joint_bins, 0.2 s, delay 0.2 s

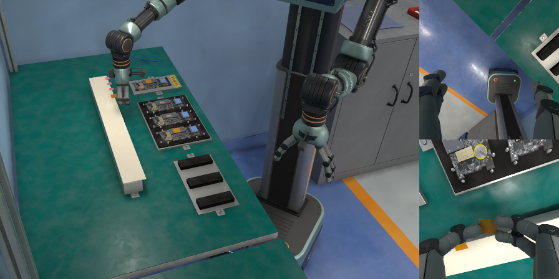R joints -12 46 83 47 -73 -41, 348 -517 56, 0 0 -100, 82 58 0, 17, tips 0 -19 129, 12 15 131, -12 15 130. L joints 21 -4 93 -4 -114 90, 514 215 203, 0 0 -100, 0 -100 0, 126, tips 0 75 145, 12 -74 147, -12 -74 147. Torso joints 904. Base. Camera 1459 432 1004, -70 -37 -61, -49 87 4

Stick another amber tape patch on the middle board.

119 118 145 114 125 191 30 128 128 128 128 128 128 128 128 128 128 128 128 128 128 128 255 128 128 128 128 128 128 128 128 128 128 128 128 128
